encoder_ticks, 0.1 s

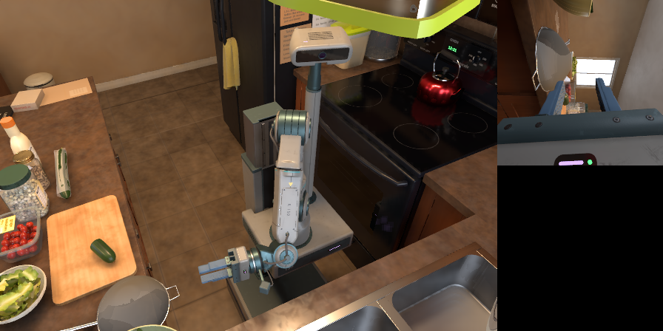R joints 40 3 5 140 -111 75 49, 273 -391 1016, -15 -99 0, 12 -2 99, 46. Torso joints 346. Camera 843 -468 1875, -70 28 -66, 41 91 -5
2499,2083,2106,3639,782,2899,2605,46,346

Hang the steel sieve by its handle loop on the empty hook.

2521,2118,2082,3659,766,2923,2714,46,346
